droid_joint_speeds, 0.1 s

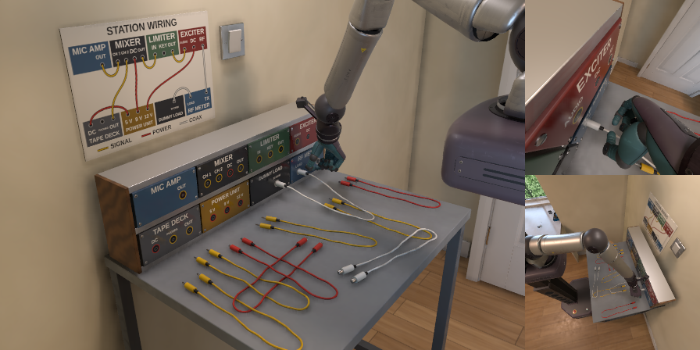R joints 19 75 0 75 113 -16 -36, 628 -226 53, 35 27 -90, -2 -96 -29, 4, tips 18 33 106, 18 61 107, 6 43 73, -10 40 66, -21 39 59. Torso joints 849. Base. Camera -76 785 594, 61 -68 -41, -76 -65 -3

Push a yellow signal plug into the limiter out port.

[-1.37, 0.36, -1.66, 0.45, 0.08, 1.12, 1.40, 1.00, 0.000, 0.000, 0.000, 0.000, 0.000, 0.000, 0.000, 0.000, 0.000, 0.000, 0.000, 0.000, 0.000, 0.000, 0.000, -0.001, 0.000, 0.000, 0.00]
